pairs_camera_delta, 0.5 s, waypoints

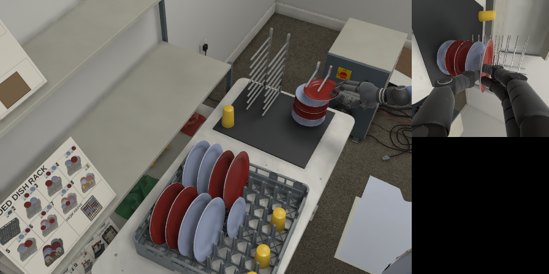R 548 -178 1818, -71 -9 70, -38 -78 -49, 0, tips 0 -9 176, 15 10 177, -15 11 178. Base. Camera 2219, -1 -66 -75

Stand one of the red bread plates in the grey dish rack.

position x=+26 y=-8 z=-93 rotation rx=-12.6 ry=+13.0 rz=-17.3 thumb thumb_x=+0 thumb_y=+25 thumb_z=-13 index index_x=+0 index_y=-19 index_z=-9 middle middle_x=+0 middle_y=-22 middle_z=-10 | base forward=+0 left=+0 turn_left=+0.0
